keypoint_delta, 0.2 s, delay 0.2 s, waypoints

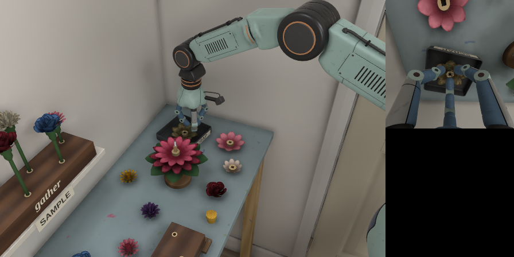R -24 729 887, -1 100 1, -80 0 -60, 21, tips 0 -19 147, 16 9 147, -16 9 147. Base. Camera 790, -2 65 76, 100 3 0

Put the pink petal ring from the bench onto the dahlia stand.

R600487464496499498509500497t500501500i499500500m500500500 B500500500
